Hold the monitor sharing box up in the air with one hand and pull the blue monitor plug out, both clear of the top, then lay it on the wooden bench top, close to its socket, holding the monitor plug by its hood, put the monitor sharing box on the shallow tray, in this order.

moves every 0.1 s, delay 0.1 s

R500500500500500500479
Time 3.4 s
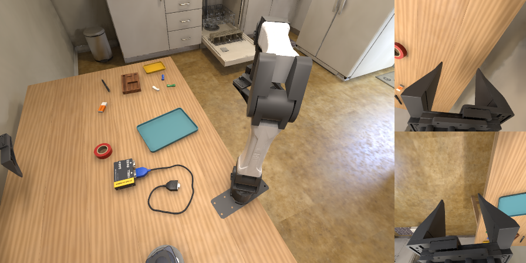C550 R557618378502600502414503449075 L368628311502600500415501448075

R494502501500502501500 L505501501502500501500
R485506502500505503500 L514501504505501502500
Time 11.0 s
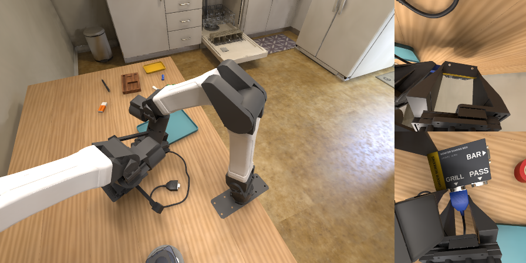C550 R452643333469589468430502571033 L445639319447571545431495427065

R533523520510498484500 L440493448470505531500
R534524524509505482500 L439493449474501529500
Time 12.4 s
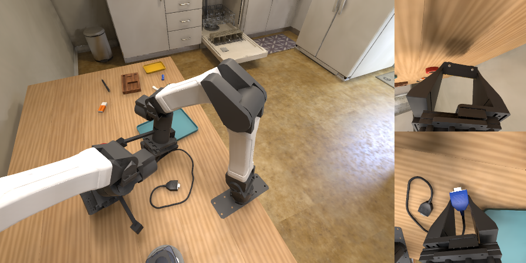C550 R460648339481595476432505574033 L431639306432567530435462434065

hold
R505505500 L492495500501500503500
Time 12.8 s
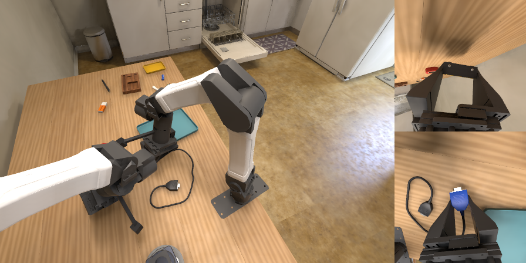C550 R459648339481595476432505574033 L431639306432567529435462434065

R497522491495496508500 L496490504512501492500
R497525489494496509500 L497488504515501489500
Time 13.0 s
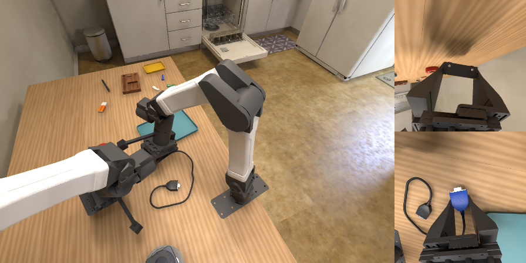C550 R459651337477594474431504572033 L431639306434568532434467433065

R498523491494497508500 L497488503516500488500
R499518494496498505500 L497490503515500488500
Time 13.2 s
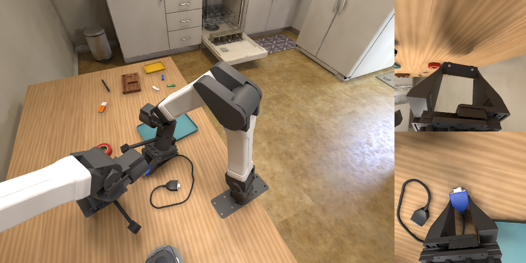C550 R458656335473591469429502570033 L431637307440570539431480430065

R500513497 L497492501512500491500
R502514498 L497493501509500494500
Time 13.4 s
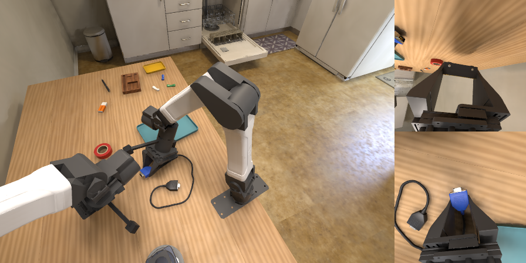C550 R457657335469589467428501570033 L431637307446571545430492429065

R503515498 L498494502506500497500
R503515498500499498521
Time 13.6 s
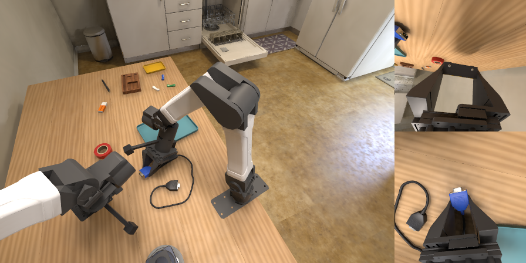C550 R457657335469589467428501570033 L431636307449571548430497429065

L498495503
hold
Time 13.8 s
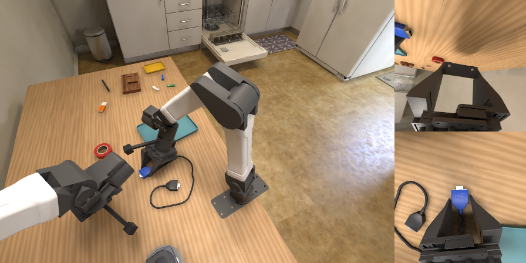C550 R456656336466589468429498570052 L431636307449571548430498429065

hold
hold
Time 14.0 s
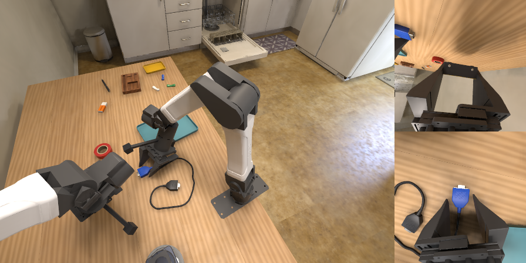C550 R456656336466589469429497570054 L431636307449571548430498429065

hold
R507507496499499496500
